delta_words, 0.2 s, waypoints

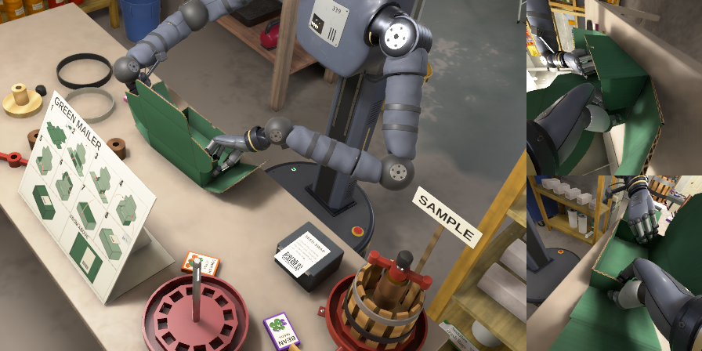R -147 1117 1226, 25 94 24, 70 -1 -71, 0, tips 14 41 123, 17 52 125, 5 54 126, -12 46 121, -27 49 109. L -26 1105 1047, -49 72 -48, 69 -1 -72, 0, tips 15 -42 124, 20 -54 126, 4 -53 125, -13 -52 121, -27 -53 108. Base. Camera 1140, 7 73 68, 100 -10 0

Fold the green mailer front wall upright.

R down 8 away 2 tipaway 0t510527487i502483492m500488493r500499499 L right 1 down 12 near 1 tipnear 5 ccw 1 tipleft 4t505473487i500522489m501507496r501502499l501500500 B500500500
